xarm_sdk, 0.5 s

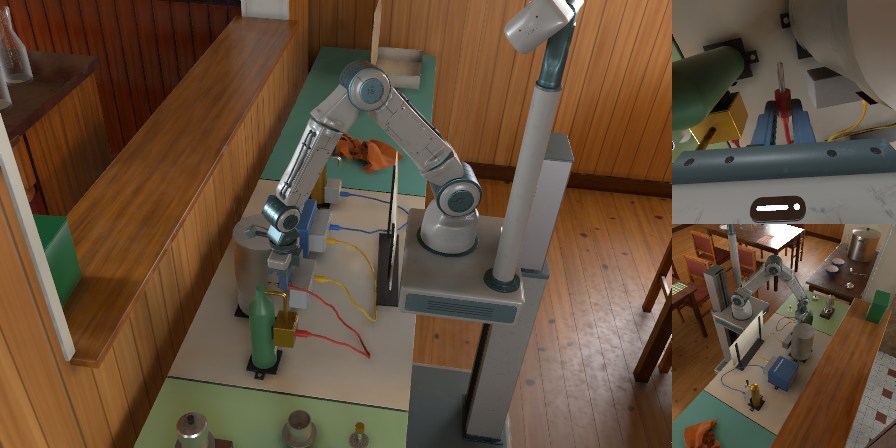R 464 192 935, -1 -4 -100, -11 -99 5, 16. Base. Camera 176 1399 2045, 11 -80 -60, -99 -15 3
arm.set_servo_cartesian([464.0, 192.5, 935.4, 177.4, 0.1, -6.4])
arm.set_gripper_position(123)
base.move(0.0, 0.0, 0.0)

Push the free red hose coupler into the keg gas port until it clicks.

arm.set_servo_cartesian([371.9, 186.9, 862.0, 180.4, -1.6, -0.9])
arm.set_gripper_position(3)
